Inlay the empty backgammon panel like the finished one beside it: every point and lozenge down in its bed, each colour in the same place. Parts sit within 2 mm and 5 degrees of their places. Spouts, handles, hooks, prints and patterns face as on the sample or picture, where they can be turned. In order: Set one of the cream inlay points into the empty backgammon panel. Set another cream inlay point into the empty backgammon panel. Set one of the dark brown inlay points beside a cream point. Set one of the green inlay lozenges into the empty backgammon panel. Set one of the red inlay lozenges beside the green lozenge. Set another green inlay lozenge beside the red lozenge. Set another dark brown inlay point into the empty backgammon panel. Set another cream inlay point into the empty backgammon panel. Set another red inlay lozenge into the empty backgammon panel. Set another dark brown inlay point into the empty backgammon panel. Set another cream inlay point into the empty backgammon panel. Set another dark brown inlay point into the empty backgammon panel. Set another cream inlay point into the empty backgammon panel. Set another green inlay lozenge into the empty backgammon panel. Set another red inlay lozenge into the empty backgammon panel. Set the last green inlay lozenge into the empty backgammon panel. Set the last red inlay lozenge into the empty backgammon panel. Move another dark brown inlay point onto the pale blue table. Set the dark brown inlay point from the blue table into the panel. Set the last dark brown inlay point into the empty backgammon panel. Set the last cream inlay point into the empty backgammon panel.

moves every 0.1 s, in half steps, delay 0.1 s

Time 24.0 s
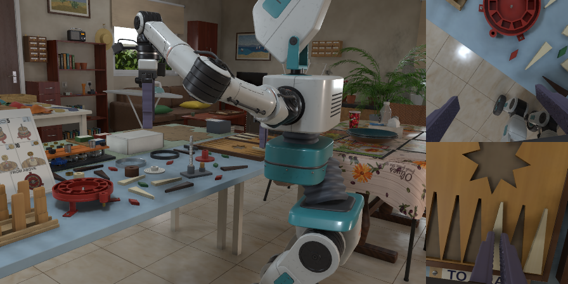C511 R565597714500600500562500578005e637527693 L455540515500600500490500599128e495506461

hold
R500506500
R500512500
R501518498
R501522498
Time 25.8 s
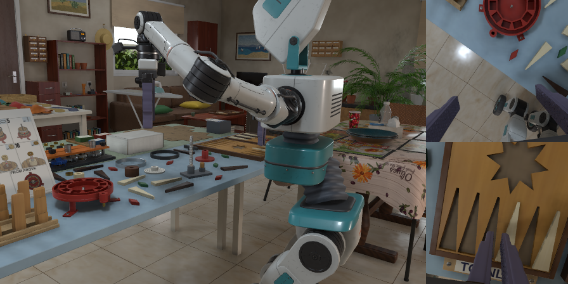C511 R559591703500600500551499586034e633526695 L455540516500600500490500599128e495506461

R450486405498464499500
R449488402498462499500e440488520 Le500500500
R448488404498464499500
R448484404499464502500
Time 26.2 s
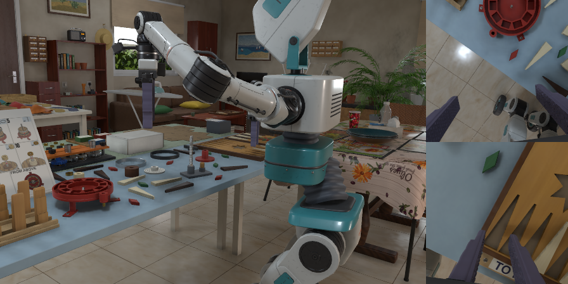C511 R548588682500600501526499597040e620524699 L455540515500600500490500599128e495506461

R451486403498462501500
R450486405498462499500e404482508
R448486404498462499500e398480502
R446488404498462501500e394484493
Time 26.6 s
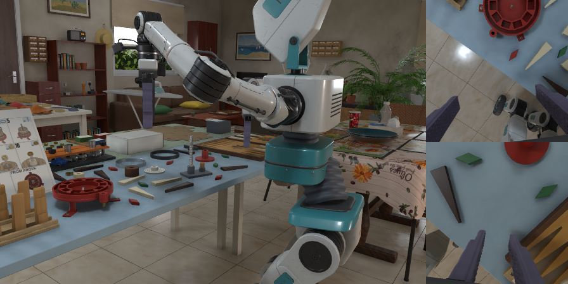C511 R536585661501600500497500600040e599521701 L455540515500600500490500599128e495506461

R448496404499462502500e390486483
R454518412499464502500
R461544426498464499500
R474554453498470499500
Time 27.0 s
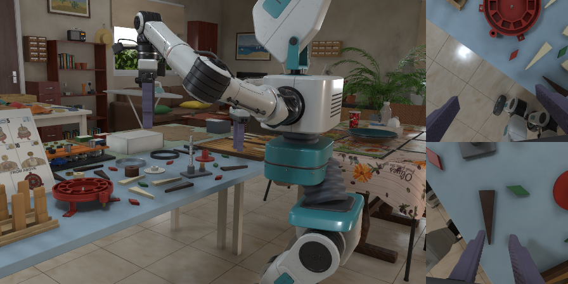C511 R526589642501600501469500595040e576521697 L455540515500600500490500599128e495506461

R488552478498478501500
R496536493499486502500
R499522498499494502500
R500510500
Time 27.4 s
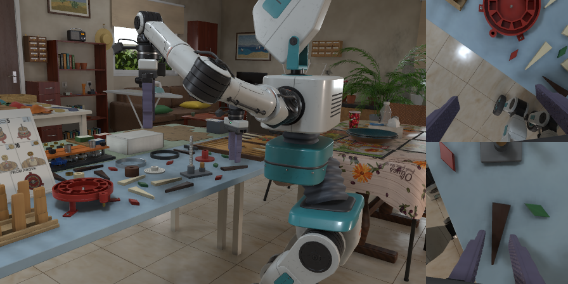C511 R524597638500600500458500591040e572525695 L455540515500600500490500600128e495506461

hold
R500500500500500500500
hold
R500502500500500500496
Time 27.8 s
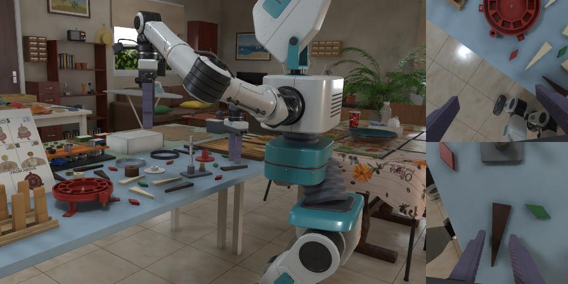C511 R524597638500600500458500591040e573525696 L455540515500600500490500599128e495506461

R500514500
R502526501
R501528502
R499522502
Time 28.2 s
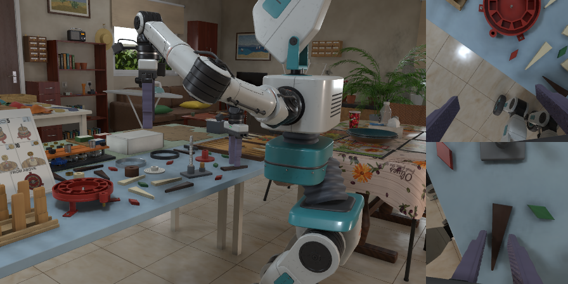C511 R524601638500600500458500591036e573527696 L455540515500600500490500599128e495506461

R500514500
R500508500
R500504500
hold
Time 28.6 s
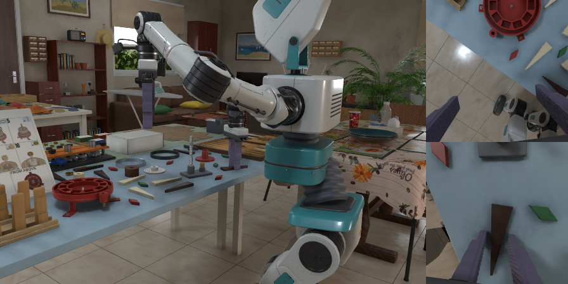C511 R524604639500600500458500591036e573528696 L455540515500600500490500599128e495506461

R500500500500502500476
hold
hold
hold
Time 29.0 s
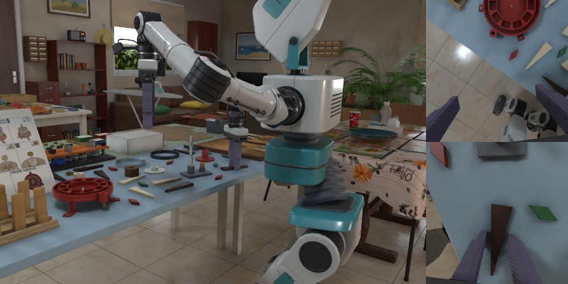C511 R524604639500600500458500591036e573529696 L455540515500600500490500599128e495506461

hold
hold
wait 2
R500482500500492500500
R501458502500484500500
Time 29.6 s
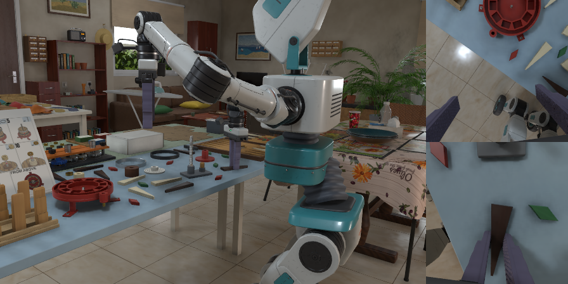C511 R524604639500600500458500591022e573529696 L455540515500600500490500599128e495506461

R504434507500472500500e512460503
R510420517500460500500
R520430539500448500500
R533454561501442498500
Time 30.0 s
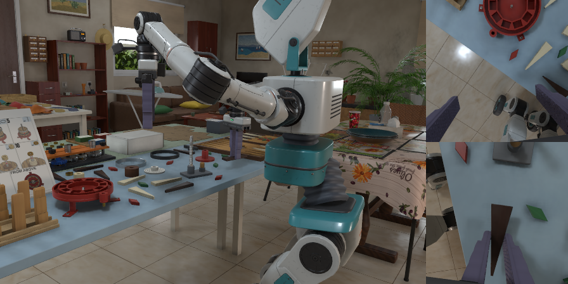C511 R525591641499600500440500580022e576522697 L455540515500600500490500599128e495507462

R541478576501440498500
R543494583501438498500
R542502585500438500500e595508510
R542502585502438501500
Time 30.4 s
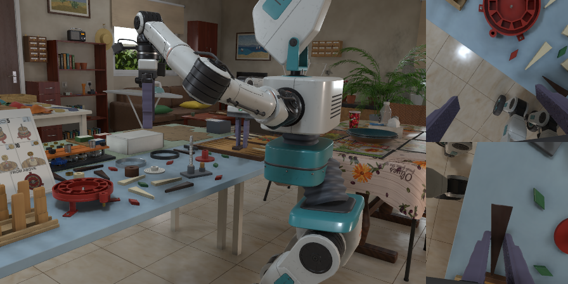C511 R535584658500600499409500541022e600522701 L455540515500600500490500600128e495507461

R543500583502438501500
R542500585502438499500
R542502585501436498500
R543506583500436500500
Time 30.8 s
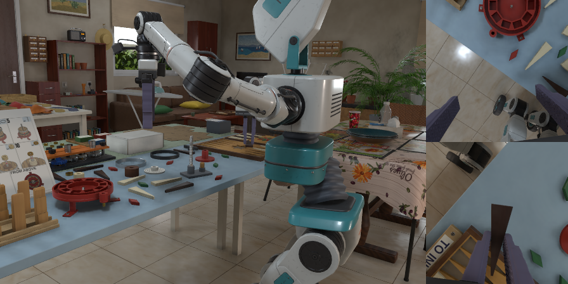C511 R544585677500600500400500495022e617524700 L455540515500600500490500599128e495506461

R543512583502438501500
R541516582502438501500
R540526578500438500500
R537536573500440500500
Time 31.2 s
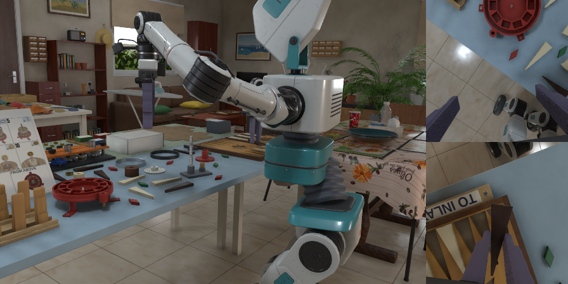C511 R554588695500600499413500450022e630526696 L455540515500600500490500599128e495506461

R528544554502448501500
R516544532502462501500
R506532514502476501500
R501518504502488501500
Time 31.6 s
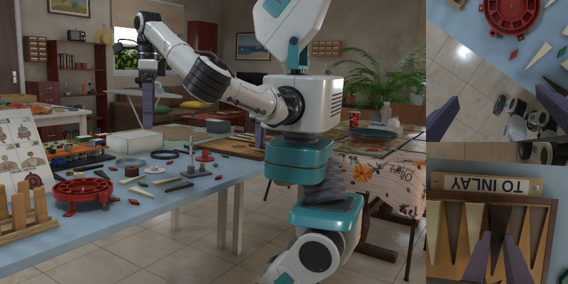C511 R559597705500600500435500424022e633527695 L455540515500600500490500599128e495506461

R500508500
hold
hold
hold
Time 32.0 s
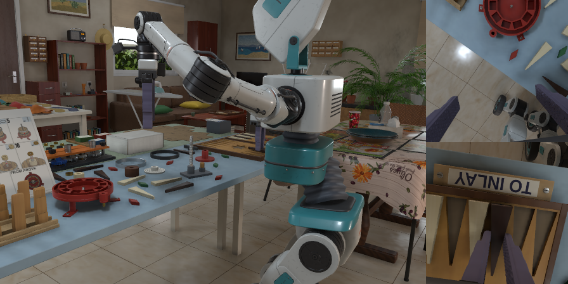C511 R559598705500600500437500422022e634527695 L455540515500600500490500599128e495506461

R498504499498500499500
R498506499
R500506500
R501504502
R502502501
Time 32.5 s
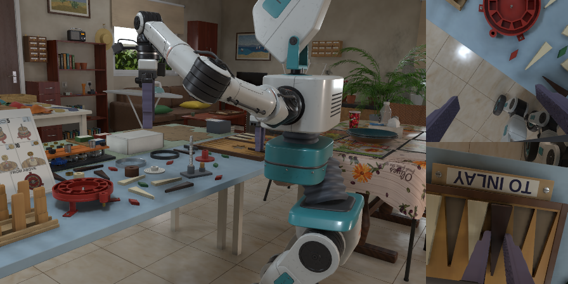C511 R559599705500600500438500422022e633527695 L455540515500600500490500599128e495506461

R501502498
hold
R500502500500500500510
R500502500500500500505
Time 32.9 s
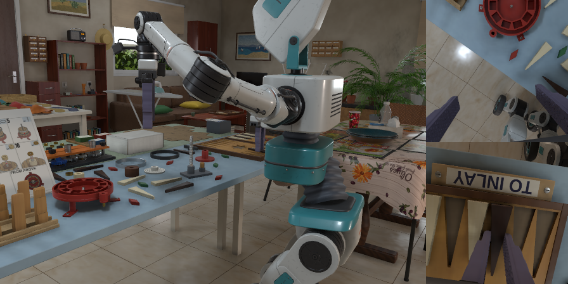C511 R559600705500600500437500422022e633527695 L455540515500600500490500599128e495506461

hold
R500502500
hold
hold
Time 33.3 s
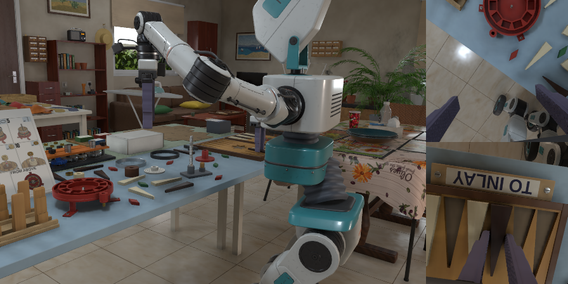C511 R559600705500600500437500422027e633527695 L455540515500600500490500599128e495506461

R500498500
R498488501
R495478505
R495482503
hold
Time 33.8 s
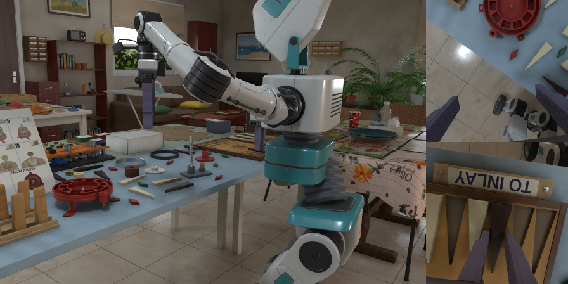C511 R559598706500600500437500422027e633527695 L455540515500600500490500599128e495506461

hold
hold
R500500500500500500481
hold
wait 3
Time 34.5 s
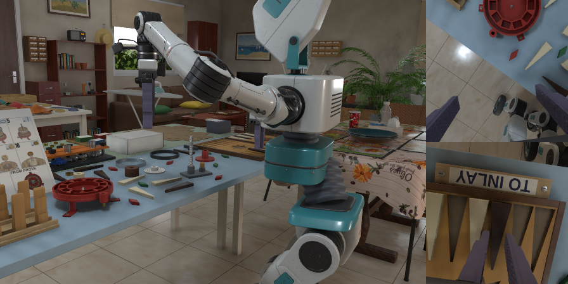C511 R559597706500600500437500422008e633527695 L455540515500600500490500599128e495506461

hold
R500504500
R500510500
R500516500
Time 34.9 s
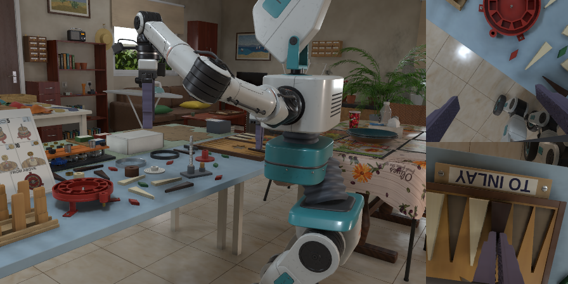C511 R559597706500600500437500422005e633527695 L455540515500600500490500599128e495506461

R502520501
R502524501
R502528501
R502530501
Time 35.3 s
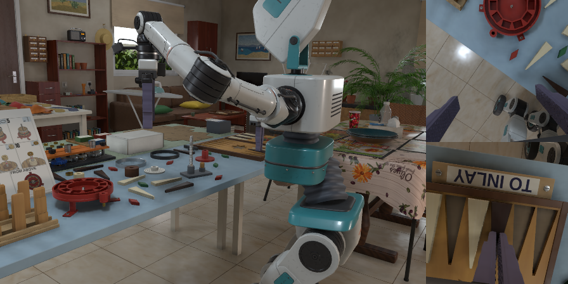C511 R559599706500600500437500422005e633527695 L455540515500600500490500600128e495506461

hold
hold
R502508501
R500488500
R492470498500504500500
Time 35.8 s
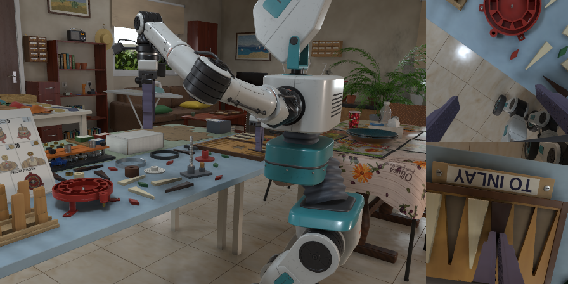C511 R559599706500600500437500422005e633527695 L455540515500600500490500599128e495507461

R479458492502508501535
R451464484500516500500
R422470476500524500500e426490525 Le500500500
R409470470500530500500e412484523
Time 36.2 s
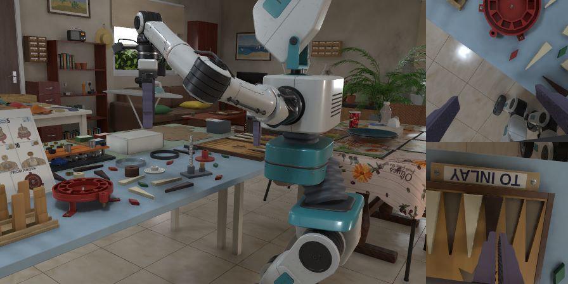C511 R551591703500600500430500428005e623526698 L455540515500600500490500599128e495506461

R406470471500534500500
R409474470500534500500
R408482472500534500500
R412510473500536500500
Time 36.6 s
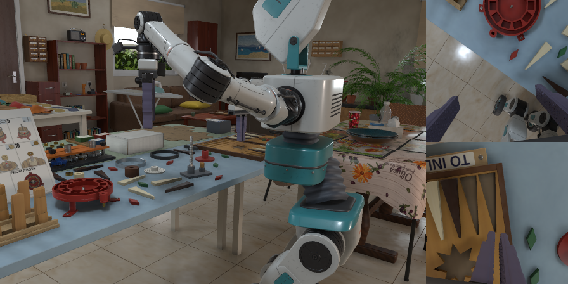C511 R530585697500600500415500448030e602523701 L455540515500600500490500599128e495506461

R424540474499534502500
R451552484501528502500
R477550493502522501500
R492538498499512502500
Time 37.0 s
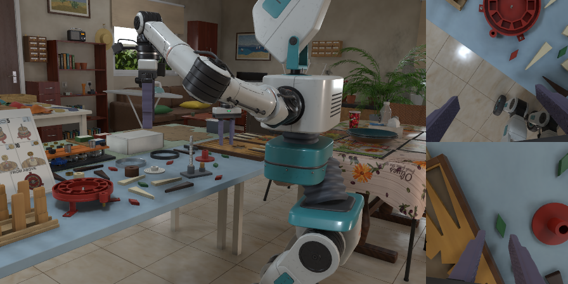C511 R516593693501600500405501469040e590526700 L455540515500600500490500600128e495506461

R498522499499506502500
R502510501
hold
hold
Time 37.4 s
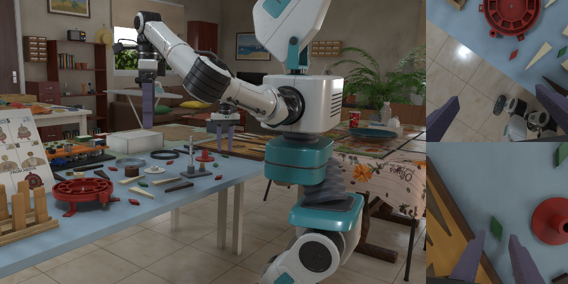C511 R516597692500600500403500474040e590527700 L455540515500600500490500599128e495506461

hold
R500512500500496500496e499494502
R501524498500492500500
R502524499
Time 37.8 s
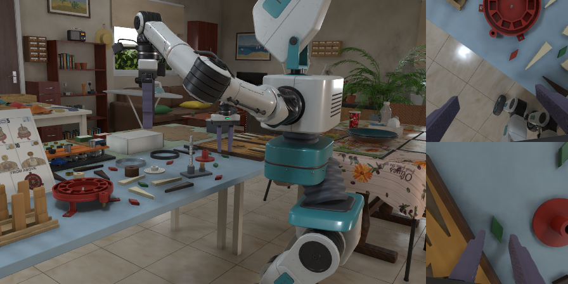C511 R516600692500600500404500471040e590527700 L455540515500600500490500599128e495506461

R502520499500498500500
R500512500
R500508500
hold
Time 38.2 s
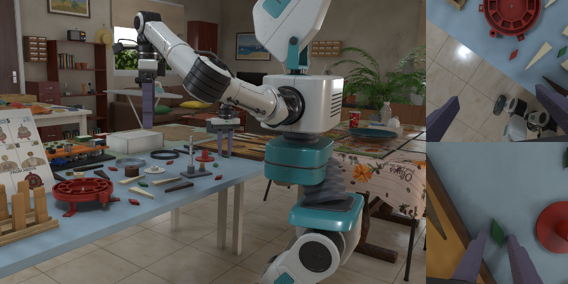C511 R516603692500600500405500470036e590528700 L455540515500600500490500599128e495506461

R500502500
R500500500500500500476
hold
hold
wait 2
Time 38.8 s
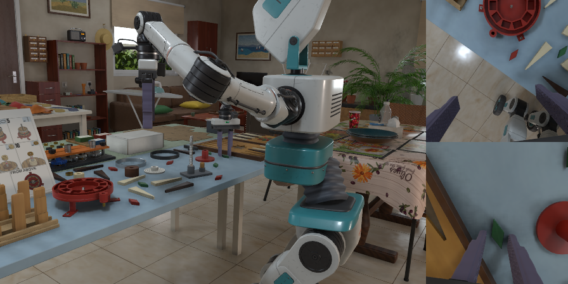C511 R516603692500600500405500470020e590528700 L455540515500600500490500599128e495506461

hold
hold
hold
R499482502500498500490
R501458502
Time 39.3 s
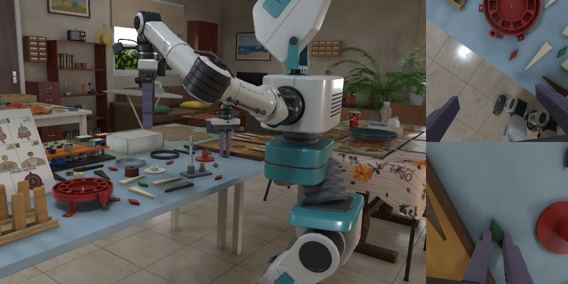C511 R516602692500600500405500470020e591528700 L455540515500600500490500599128e495506461

R502434509500496500500
R505422518500494500500
R512432539500492500500
R520456562500490500500
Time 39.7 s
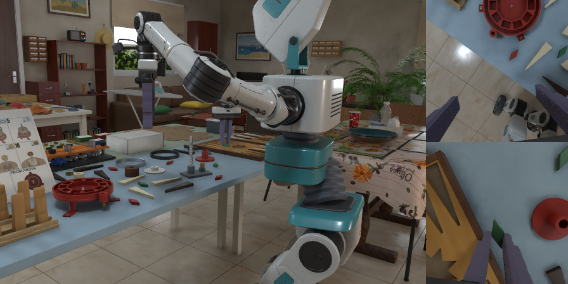C511 R518587697500600500406500466020e593523701 L455540515500600500490500599128e495506461

R524488577501490498500
R526514584500492500500
R528524585500492500500e518502501
R527524587502490501500
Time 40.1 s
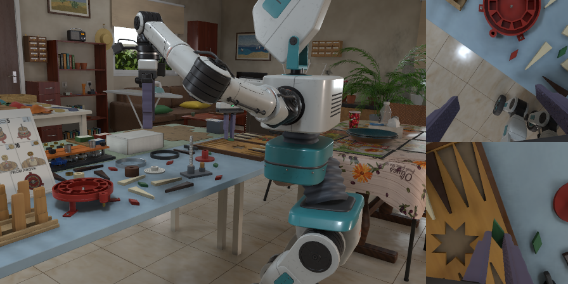C511 R523587713500600499408500460020e596524701 L455540515500600500490500599128e495506461

R525522586502490501500
R526522584502492501500
R521526566502492501500
R514528546502494501500
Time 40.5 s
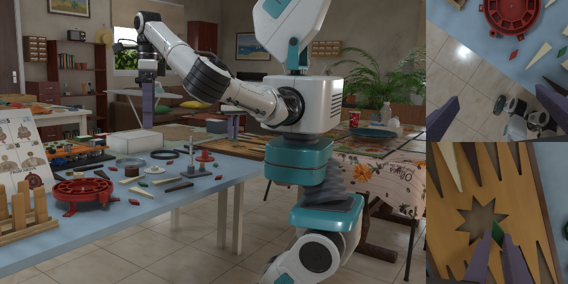C511 R529593732500600499412499453020e597526701 L455540516500600500490500599128e495507461

R507524525
R503516511501498498500
R499508502
R498504499500500500500
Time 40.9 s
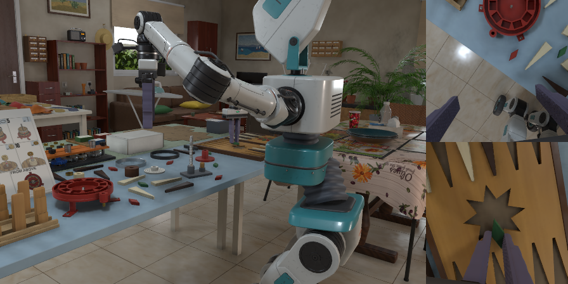C511 R530596736501600500413500451020e596527701 L455540515500600500490500599128e495507461

hold
hold
hold
R501502498
R502504501
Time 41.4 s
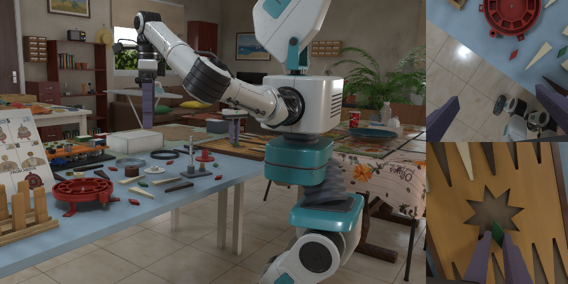C511 R530597735500600500413500451020e597527701 L455540515500600500490500599128e495507461

R502506501
R500508500
R500508500
R500508500
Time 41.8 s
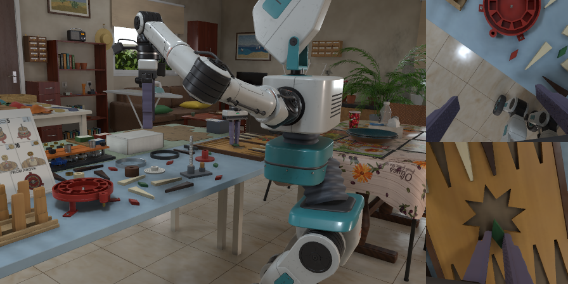C511 R530598736500600500413500451020e597528701 L455540515500600500490500599128e495507461

R500510500
R500510500500500500510
R500506500500500500506
hold
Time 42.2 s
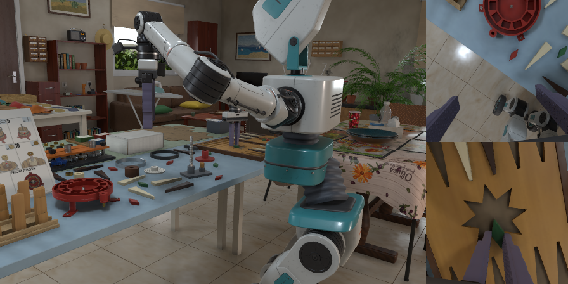C511 R530600736500600500413500451020e597528701 L455540515500600500490500599128e495507461

hold
hold
hold
hold
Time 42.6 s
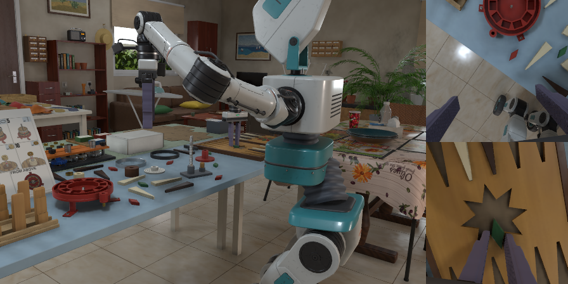C511 R530600736500600500413500451026e597528701 L455540515500600500490500599128e495507461

hold
R500488500
R501476498
R498468491500504500500
R496464478500508500514
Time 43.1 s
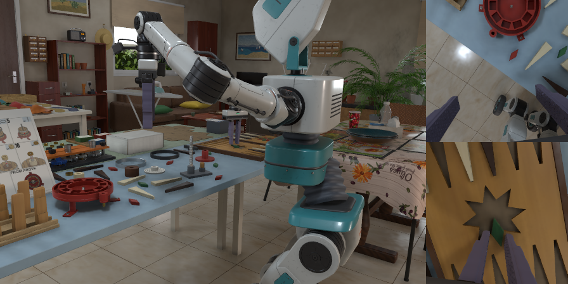C511 R530596735500600500412500453026e597527701 L455540515500600500490500599128e495507461

R492466448500514500500e515482500
R487472420500520500500
R486480404500526500500
R486488402500528500500
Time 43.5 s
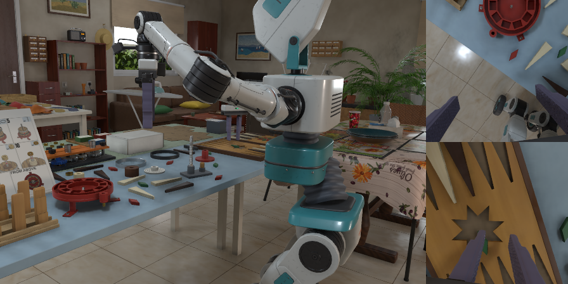C511 R527590719500600501406500466040e601524701 L455540515500600500490500599128e495506461

R486494402498530499500
R485496400498530499500
R485496400498530499500e482494499
R485494400498532499500e480488498
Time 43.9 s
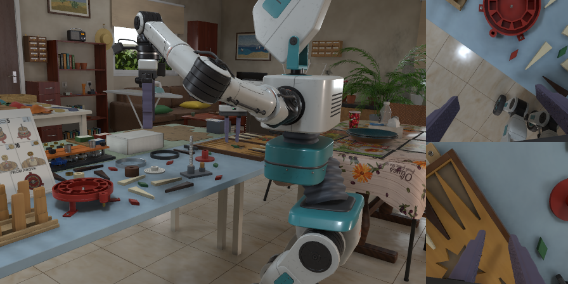C511 R524588698500600501401500488040e599524701 L455540515500600500490500599128e495506461

R485494400498532499500
R485494400498530499500
R484492402498530499500
R484492402498530499500
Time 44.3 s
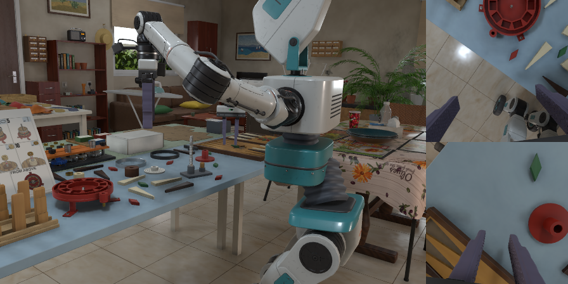C511 R521587678500600501400500508040e594523701 L455540515500600500490500600128e495507462

R485492400498532499500
R485494400498532499500
R486494402500530500500
R486492402500530500500e434484477
